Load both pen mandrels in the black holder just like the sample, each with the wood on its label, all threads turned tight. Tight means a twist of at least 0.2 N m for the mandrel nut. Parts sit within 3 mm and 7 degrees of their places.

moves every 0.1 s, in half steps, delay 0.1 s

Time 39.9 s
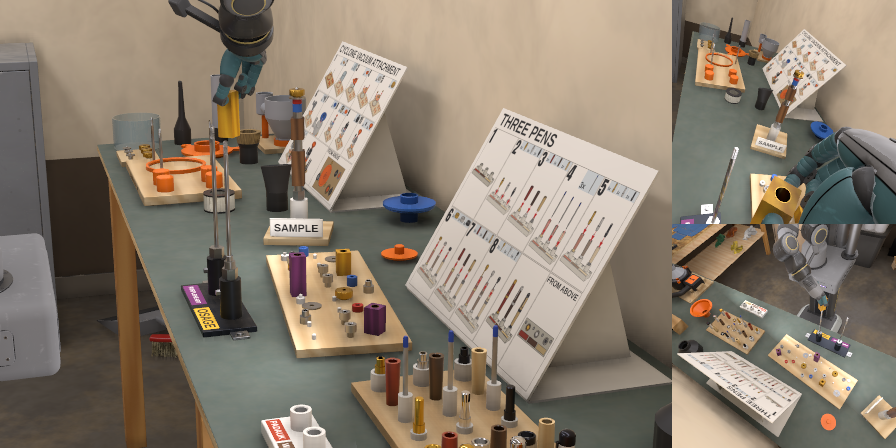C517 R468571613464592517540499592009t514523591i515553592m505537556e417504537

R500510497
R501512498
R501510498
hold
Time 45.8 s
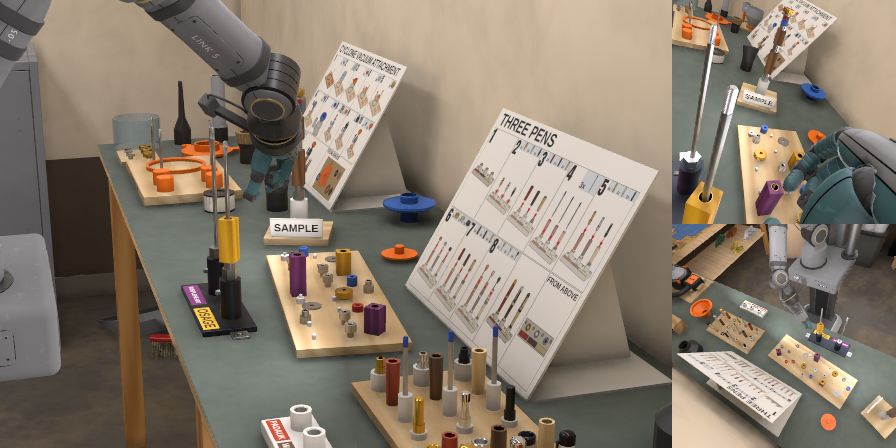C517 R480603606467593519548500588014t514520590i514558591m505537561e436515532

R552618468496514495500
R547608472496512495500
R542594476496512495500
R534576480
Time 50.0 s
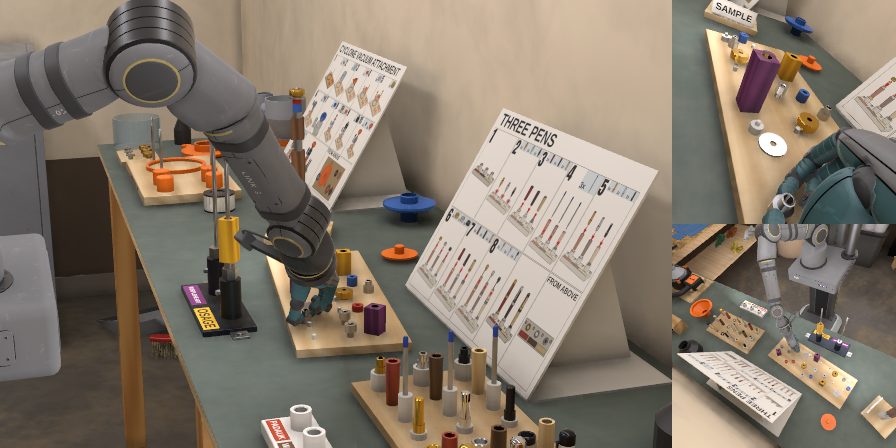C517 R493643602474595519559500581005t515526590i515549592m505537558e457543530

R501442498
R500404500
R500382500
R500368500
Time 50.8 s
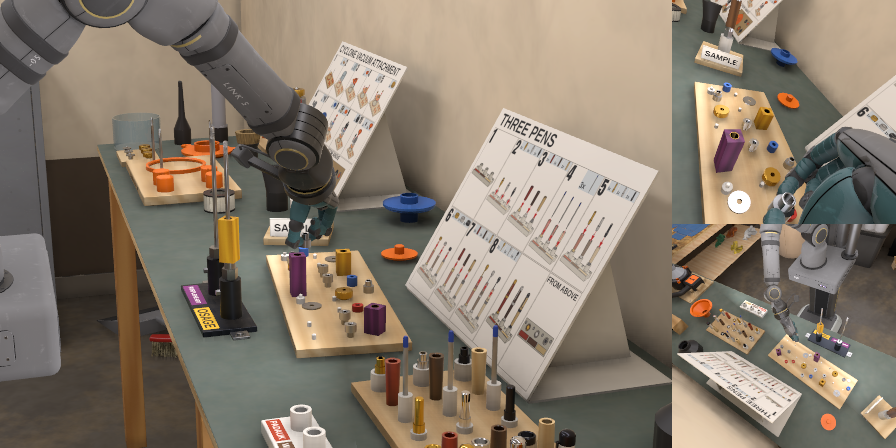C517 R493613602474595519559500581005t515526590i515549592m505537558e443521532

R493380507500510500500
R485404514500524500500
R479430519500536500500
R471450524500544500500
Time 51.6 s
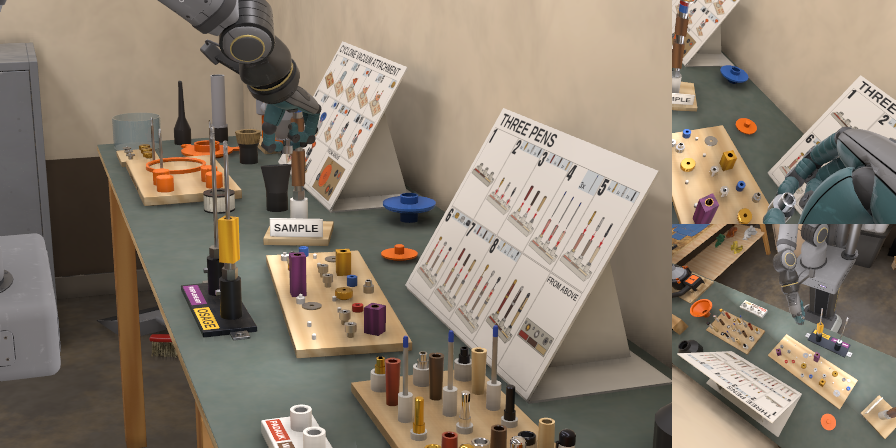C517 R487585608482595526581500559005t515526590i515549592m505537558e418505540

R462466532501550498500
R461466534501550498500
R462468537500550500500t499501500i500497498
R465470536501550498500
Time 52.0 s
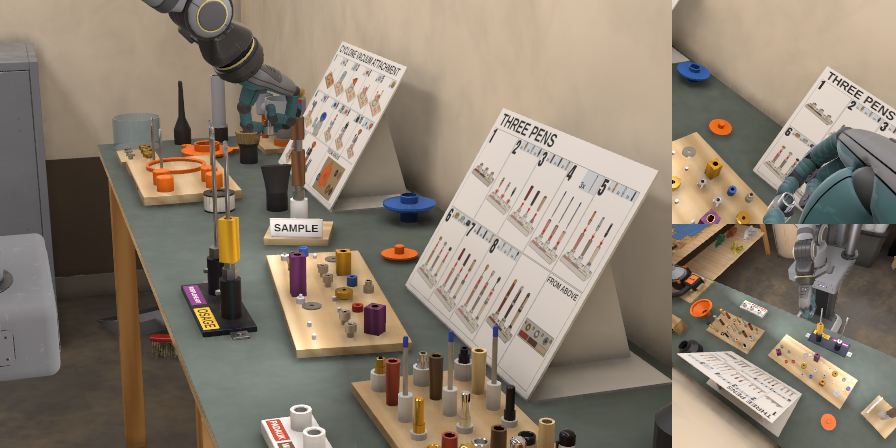C517 R481580613490595530594499534005t515526590i515549592m505537558e407502543

R465470536501550498500
R465472536501552498500
R463476538501552498500
R462482537501552498500
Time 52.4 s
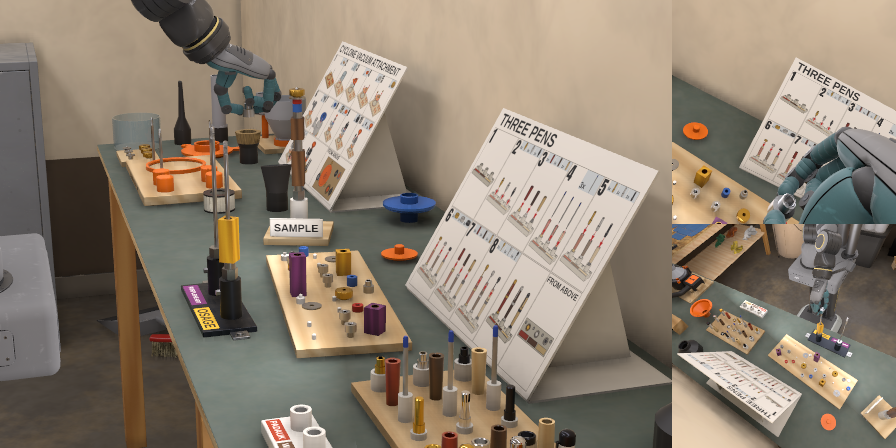C517 R474574620500595531600499503005t514525591i515549592m505537558e403502545

R461486538501550498500
R459492540501550498500
R458500542500550497500
R461514538500550497500
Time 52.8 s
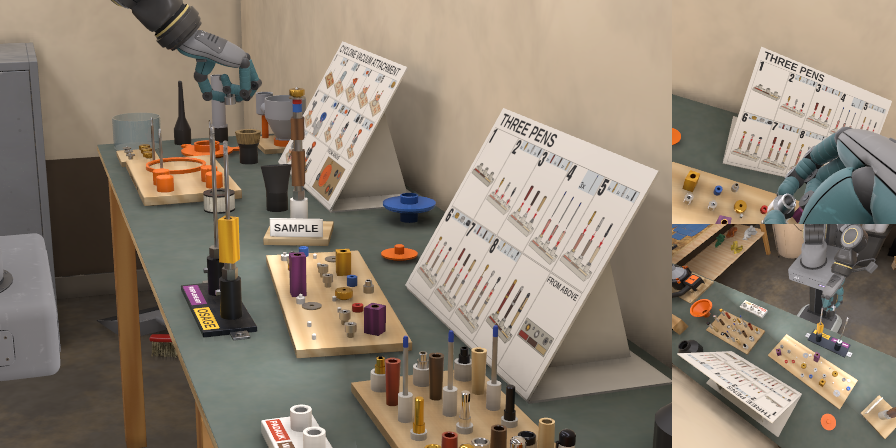C517 R468572626509595531597498478005t514525591i515549592m505537558e405503549

R464526533500546497500
R475536524500536500500
R484540516500522500500
R493530507
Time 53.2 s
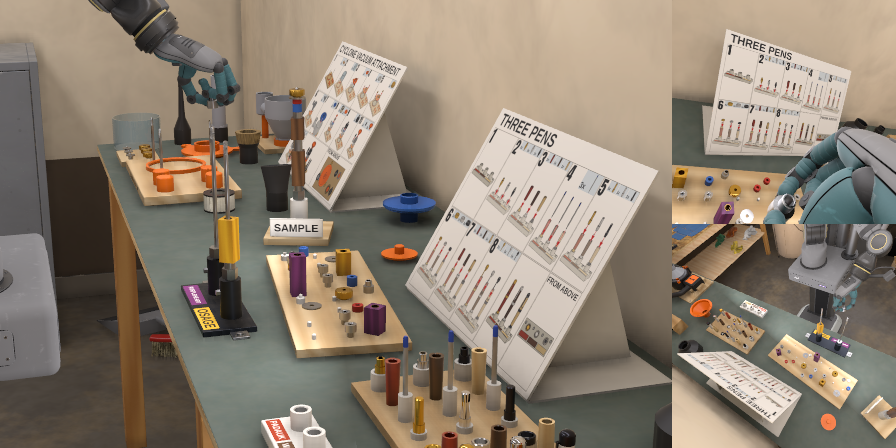C517 R462576632518595527588497453005t514525591i515549592m505537558e410506558

hold
hold
hold
hold
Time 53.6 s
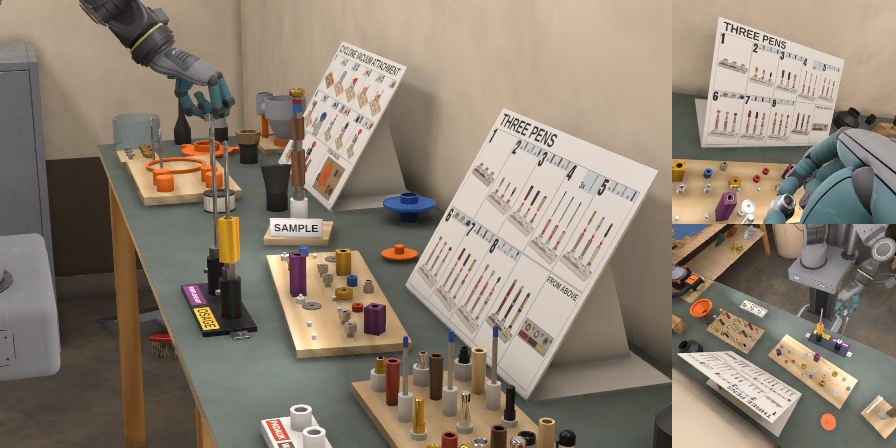C517 R461580633519595526586497449005t514525591i515549592m505537558e412508561

hold
hold
R504500498
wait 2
R505504506
R506506516
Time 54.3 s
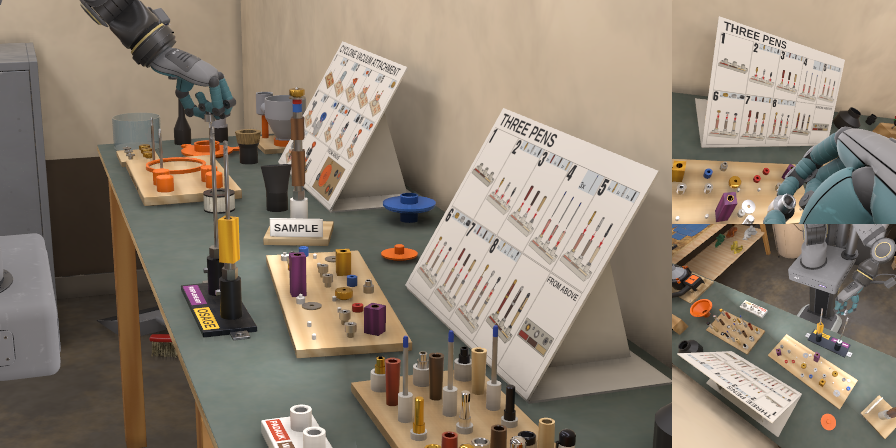C517 R461580633519595526586497449005t514525591i515549592m505537558e412508561

R505508521
R504508518
R503508510t501502499i500498499
R503508502
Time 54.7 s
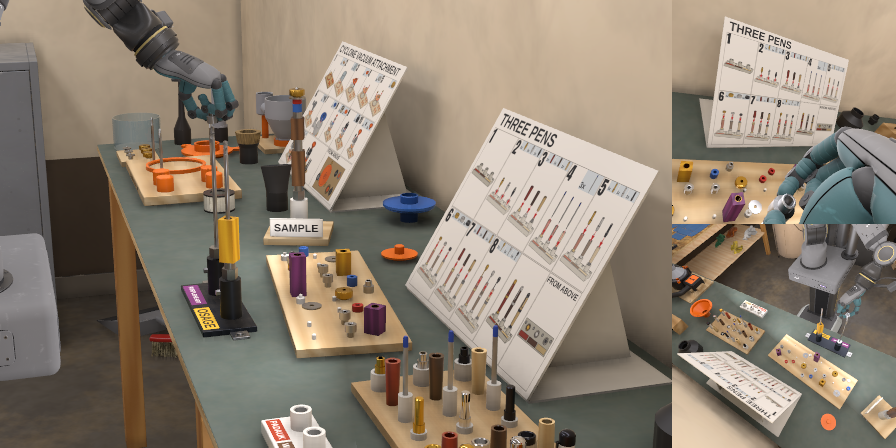C517 R462581636519595526586497449005t514525591i515549592m505537558e413509564

R503510500
R501512498
hold
hold
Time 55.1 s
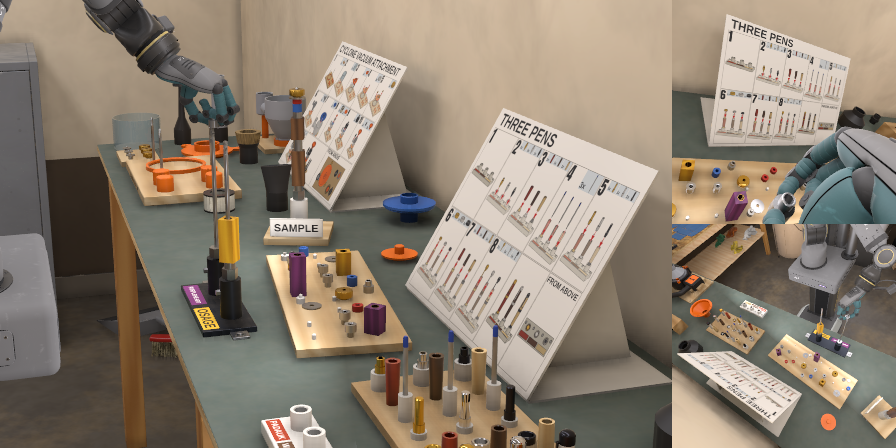C517 R462583637519595526586497449005t515526590i515549592m505537558e414510565

hold
R501502498
hold
hold
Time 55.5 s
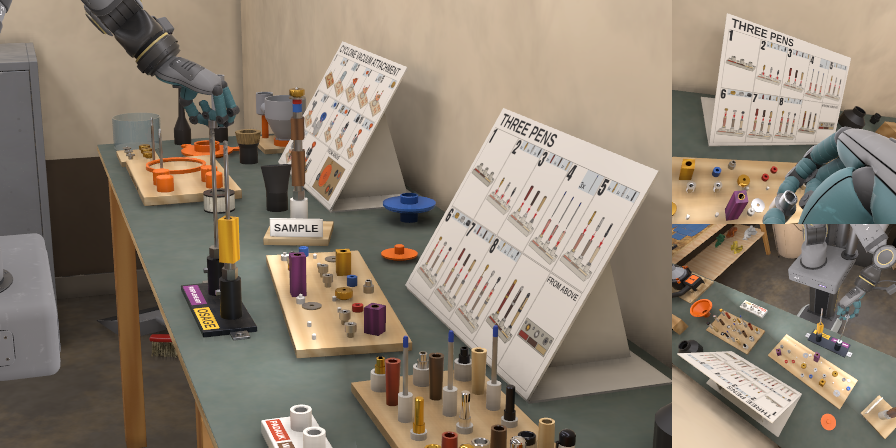C517 R462583637519595526586497449005t515526590i515549591m505537558e414510565

R501522498
R501546498
R501576498
R502594497
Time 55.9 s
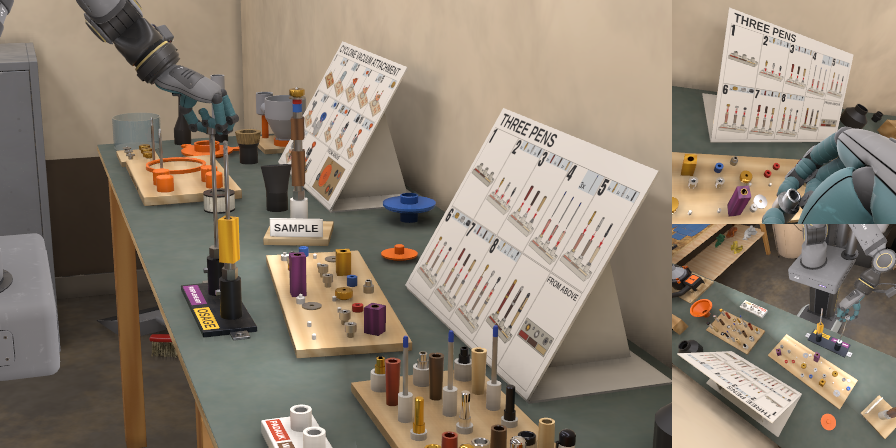C517 R462588637519595526586497449004t515526590i515549591m505537558e414511566

R502606497i500499500
R502612497
R502614497
R502612497
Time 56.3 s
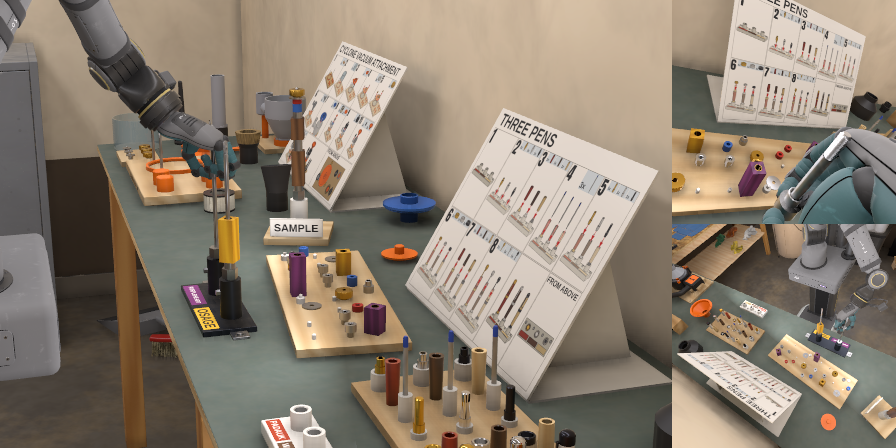C517 R462605637519595526586497449004t515526590i515548591m505537558e417516572

R502604497
R502590497
R502568497t499502499
R502548497
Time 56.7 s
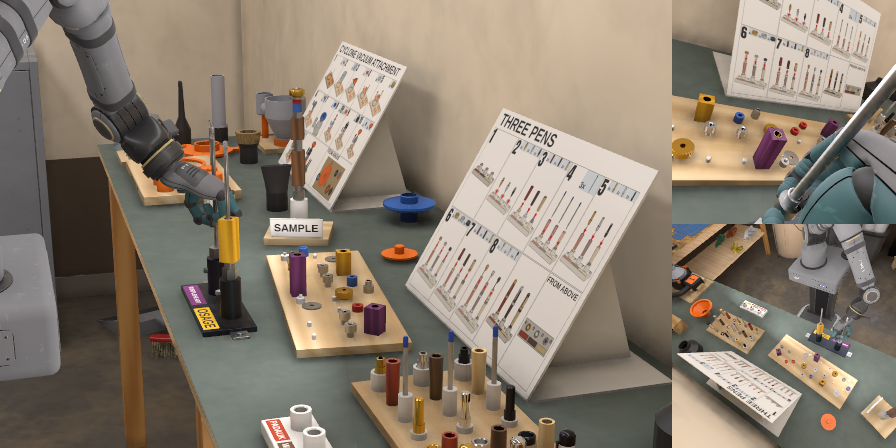C517 R462622637519595526586497449004t515526590i515548591m505537558e420524580

R502526497
hold
hold
hold
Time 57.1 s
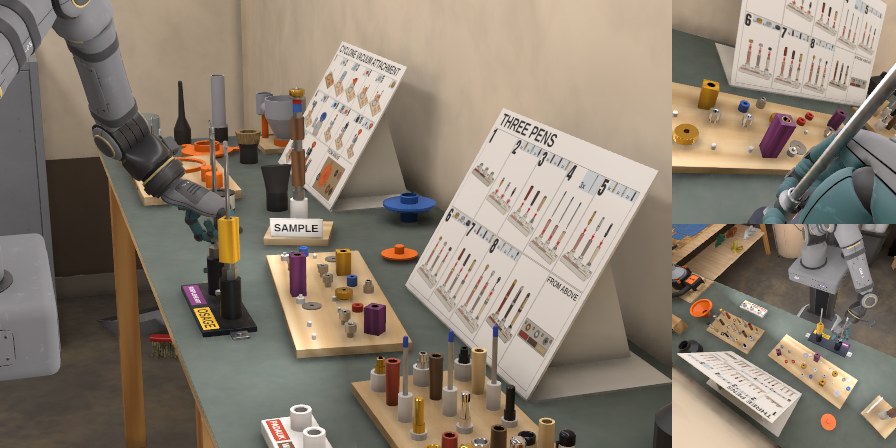C517 R462627637519595526586497449004t515526590i515548591m505537557e421527582

hold
R502500497
R502502497
Rt500501500
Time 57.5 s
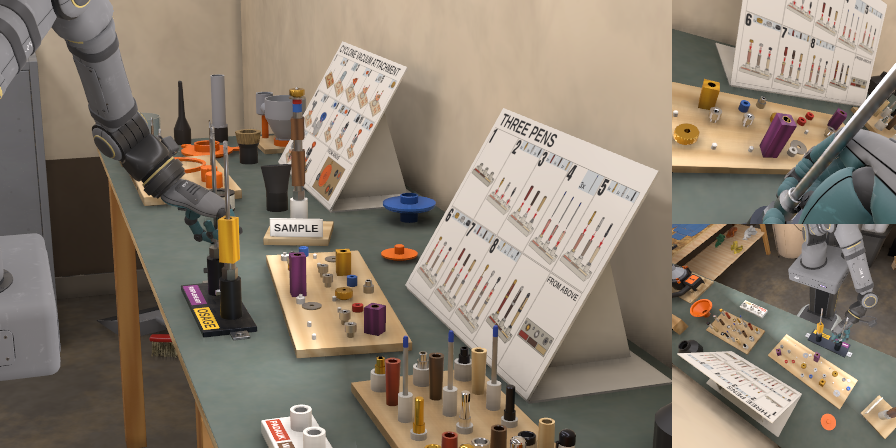C517 R462627637519595526586497449004t515526590i515548591m505537557e421527582

R502502497t500499500i500501500
Rt500498500i500502500
Rt500498500i500503500
Rt499497500i499503500
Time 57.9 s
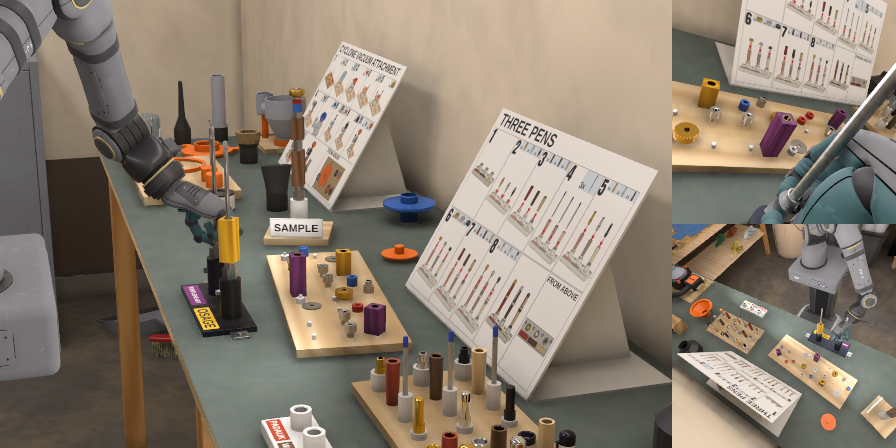C517 R462627637519595526586497449007t515524591i515550591m505537557e421527583

Rt499494500i499507500m500500501
Rt498490500i498511500m500500503
Rt499493500m500500504
Rt499498500i499506500
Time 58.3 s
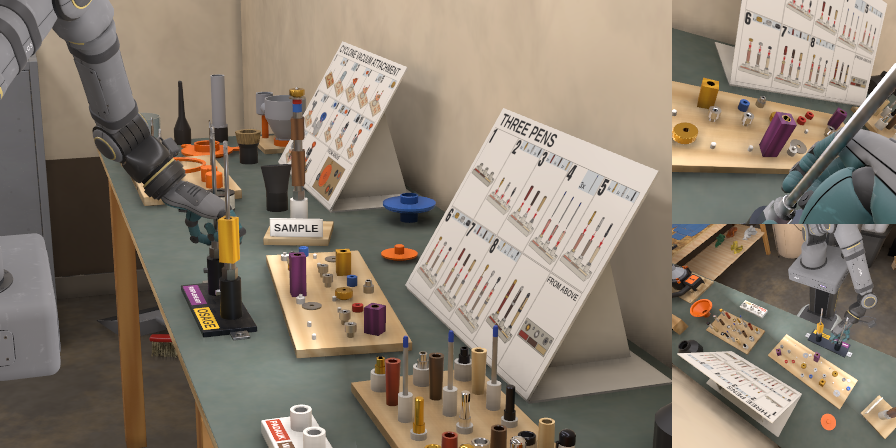C517 R462627637519595526586497449019t514516591i514559592m505536559e421527583

Rm500500502
Rt500502500
R501492498
R501470498
R502442497
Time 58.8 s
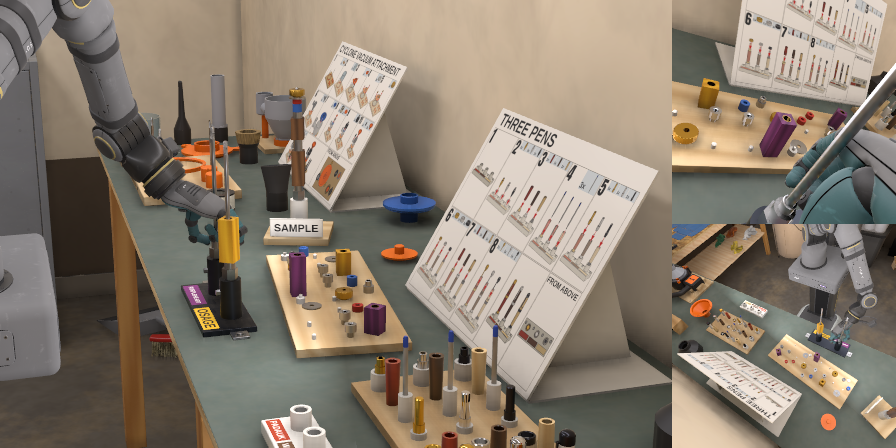C517 R462627637519595526586497449021t514516591i514562592m505536562e421527583

R502408497
R501384498
R501368498
R500362497e480446442
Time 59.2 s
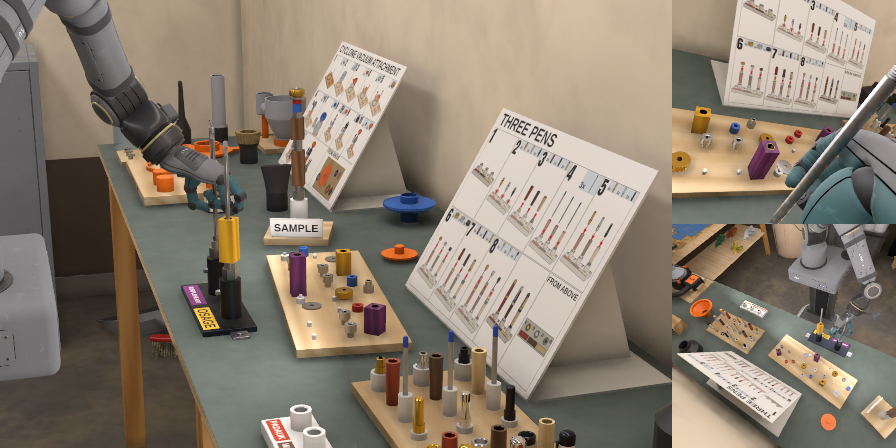C517 R462612637519595526586497449020t514516591i514562592m505536562e419521577

R501360498e479452443
R502362497e479460446
R509376494500494500500
R517400490500486500500
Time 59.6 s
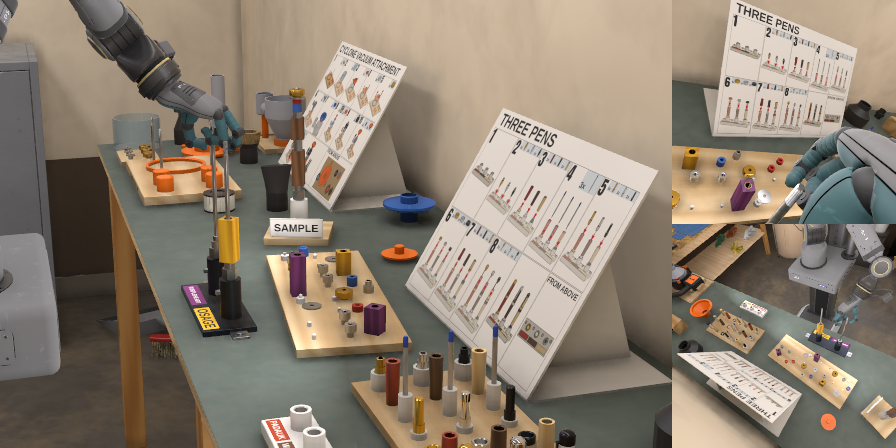C517 R462589637519595526586497449020t514516591i514562592m505536562e415512568

R526438487502474501500
R533474484502462501500
R534502483502454501500
R534514483500452500500
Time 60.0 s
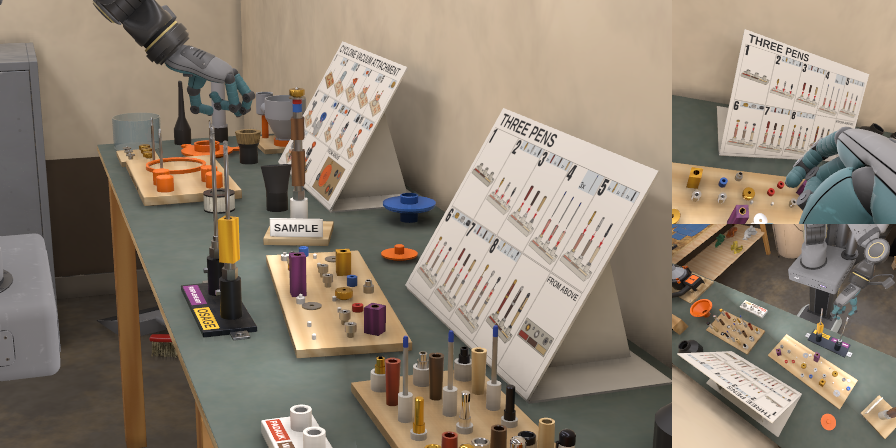C517 R466579635514595529593498463020t514516591i514562592m505536562e412507560

R532518483499452502500
R530520485499452502500
R530520485502450501500
R532520486502450501500
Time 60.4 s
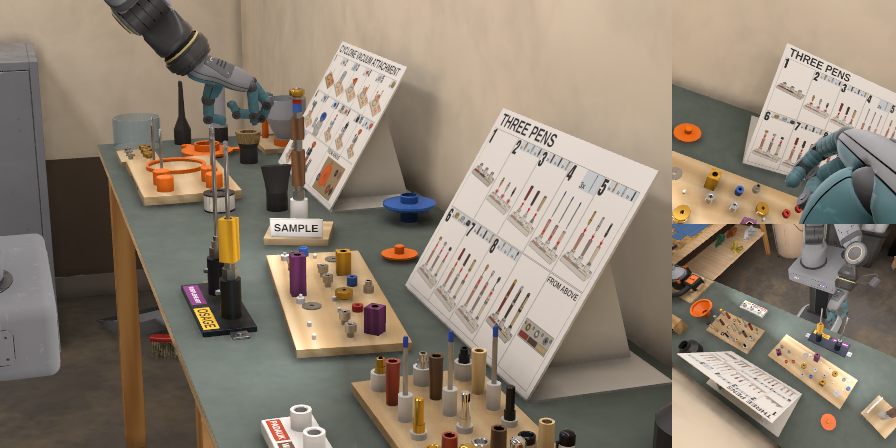C517 R471582633505595531600498490020t514516591i514562592m505536562e412505554

R533520484502452501500
R533520484500452503500
R533520484500452503500
R532520486502450501500
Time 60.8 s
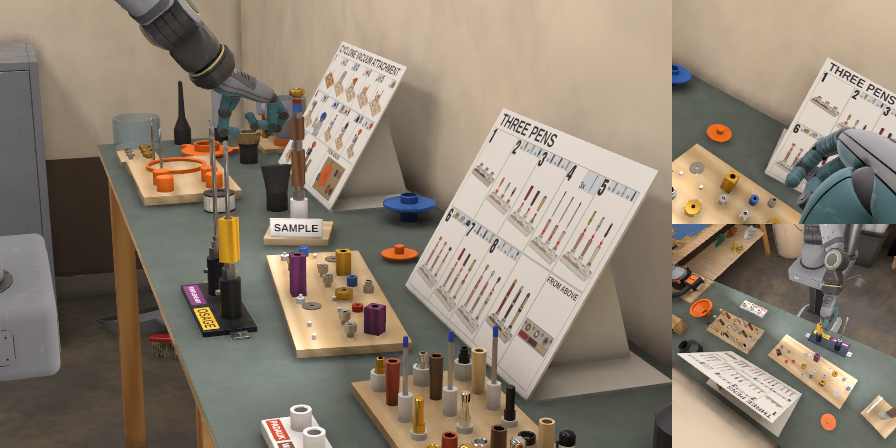C517 R476586630493595531598500522020t514516591i514562592m505536562e415505550

R532520486502450501500
R532522486502450501500
R532520486502452501500
R531520488502452501500
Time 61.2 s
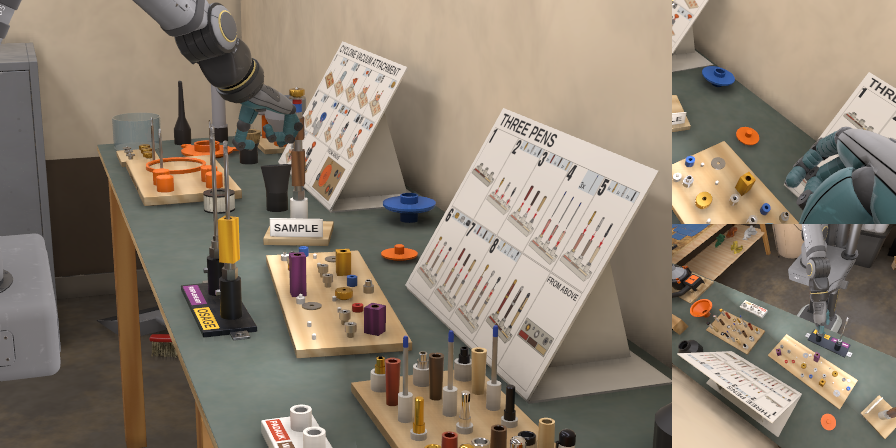C517 R480590628485595529589500545020t514516591i514562592m505536562e423507546

R531520488502450501500
R528522488502450501500e598580427
R528524488503450500500
R525526489503450500500
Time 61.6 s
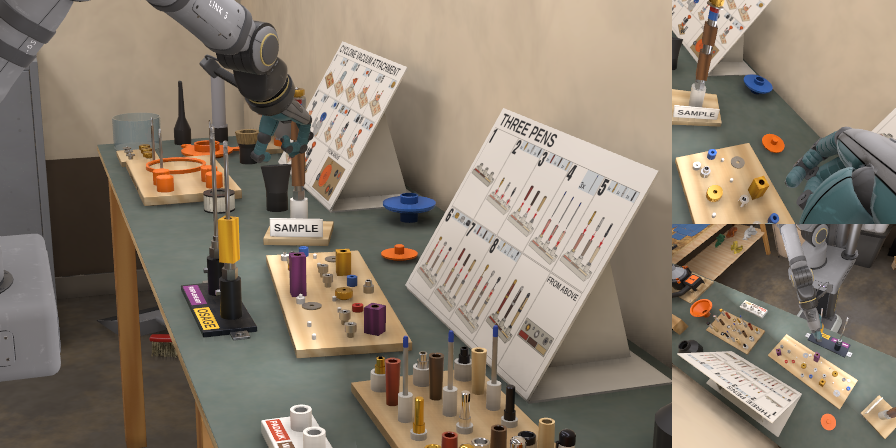C517 R485594626476594523571500571020t514516591i514562592m505536562e442521532

R524528490502450501500
R520532492502452501500
R517534493502452501500
R513534495502452501500
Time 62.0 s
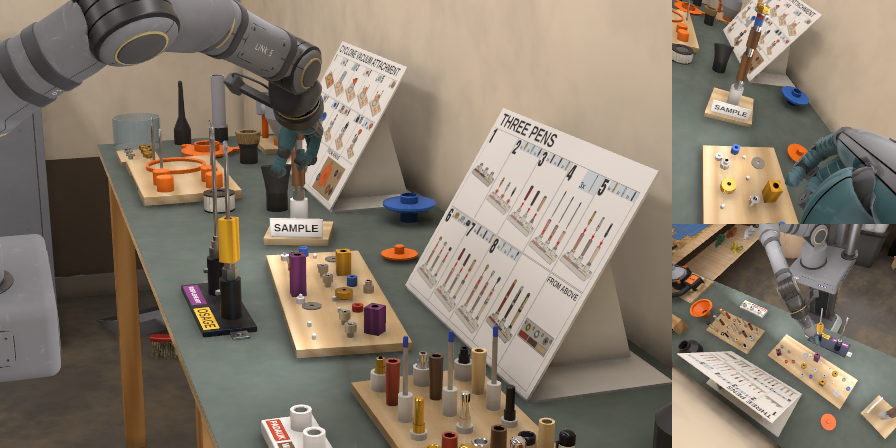C517 R489599625470594517548500588020t514516591i514562592m505536562e453536527

R512536496499450502500
R508536499499450502500
R507538500500452500500
R506536499502452501500
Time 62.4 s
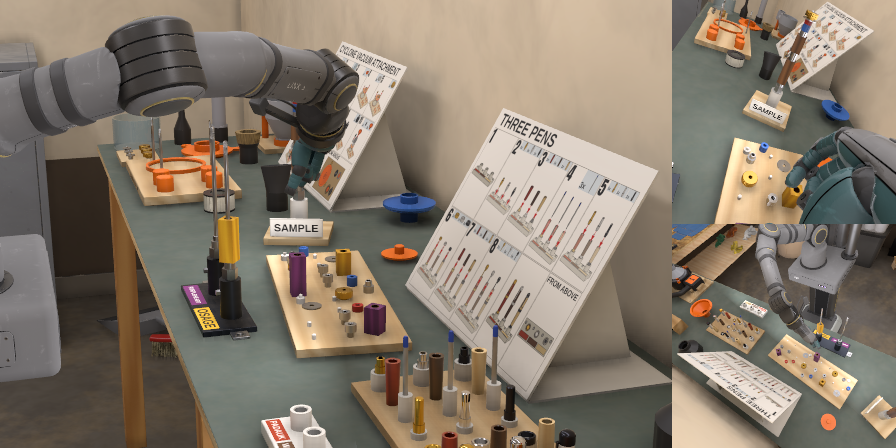C517 R490604624466594508525500597020t514516591i514562592m505536562e458546530

R503536500502452501500
R502540501500454500500
R500558500500468500500
R500576500
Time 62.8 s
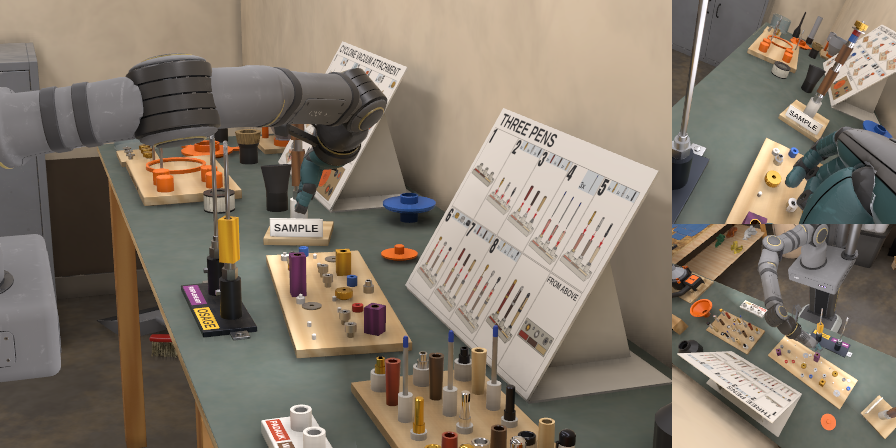C517 R490611624465594500498500600020t514516591i514562592m505536562e461556537

R501578498
R500564500
R500538500500500500500
hold
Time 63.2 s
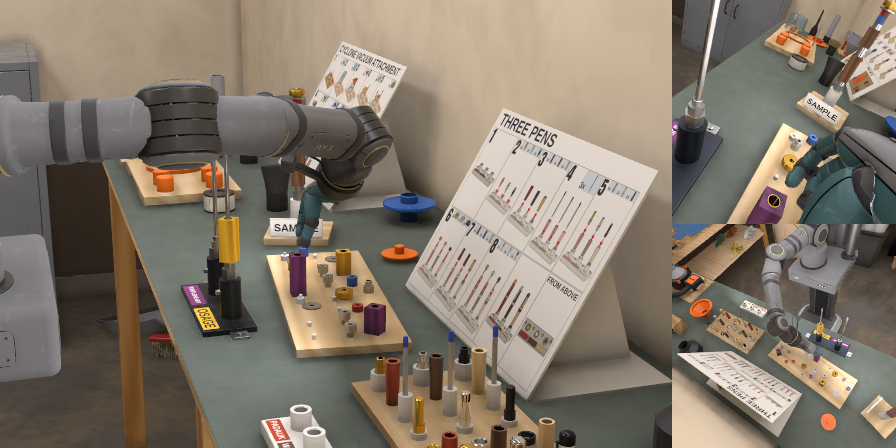C517 R491623624465594498494500600020t514516591i514562592m505536562e461563541

R500506497
hold
hold
hold
R500498500
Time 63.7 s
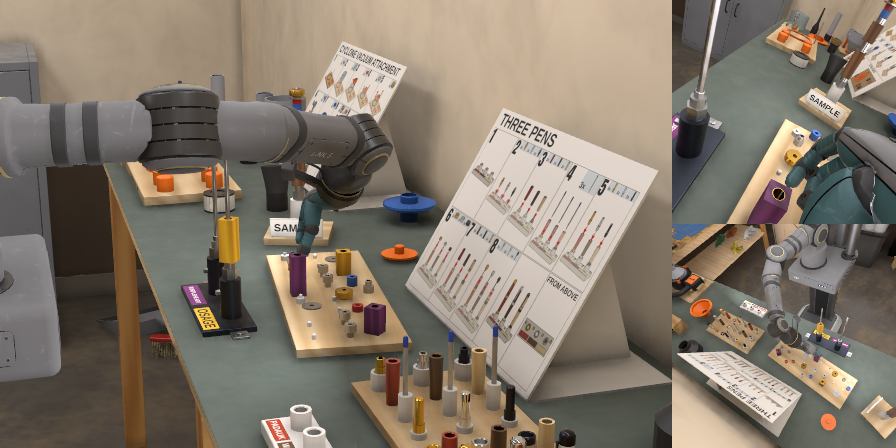C517 R490624624465594498493500600020t514516591i514562592m505536562e461565541

hold
R499498502
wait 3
R497506515
R495516531
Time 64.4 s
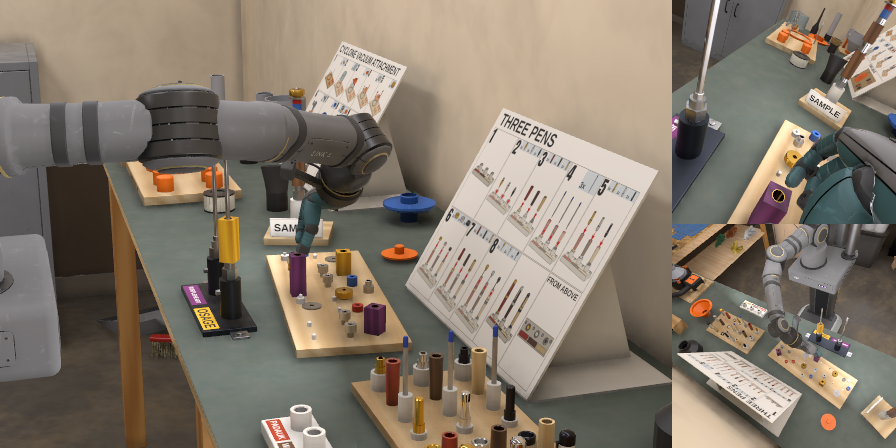C517 R490624624465594498493500600020t514516591i514562592m505536562e461565541

R495530535
R496538529500502500500
R498538516
R500530507e497524510
